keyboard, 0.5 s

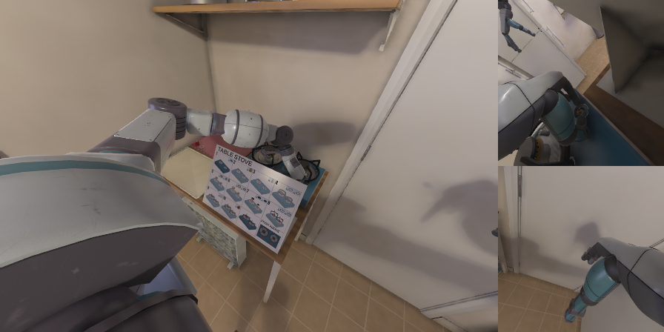R 652 444 163, 0 100 0, 71 0 71, 119, tips 21 -14 152, 30 130 154, 6 130 154. L 207 609 529, 9 99 6, -57 0 82, 16, tips 25 -33 133, 26 -82 135, 9 -56 80. Base. Head 45 42. Camera 689, 0 67 74, 100 0 0

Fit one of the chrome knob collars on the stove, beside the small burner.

L> d2 r1 w1 x4
